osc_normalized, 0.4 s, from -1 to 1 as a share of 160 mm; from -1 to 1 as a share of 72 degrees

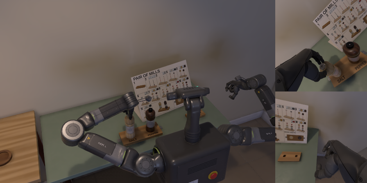R 370 -471 175, 12 38 -92, 95 -30 0, 29, tips 16 17 107, 16 77 107, 6 43 74, -10 40 66, -21 40 59. L 418 156 192, -1 0 -100, -99 10 1, 29, tips 15 -25 124, 23 -68 126, 6 -68 125, -10 -40 66, -21 -39 60. Base. Camera -531 452 1164, 73 -27 -63, -36 -93 -2

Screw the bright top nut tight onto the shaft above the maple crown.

[0.001, -0.003, -0.002, 0.000, 0.000, 0.000, 0.41, 0.000, 0.000, 0.000, 0.000, 0.000, 0.000, 0.000, 0.000, 0.000, 0.000, 0.000, 0.000, 0.000, 0.000, 0.000, 0.007, 0.000, -0.002, 0.001, -0.001, 0.623, 0.40, 0.000, 0.000, 0.000, 0.000, 0.000, 0.000, 0.000, 0.000, 0.000, 0.000, 0.000, 0.000, 0.000, 0.000, 0.000, 0.000, 0.000, 0.000]
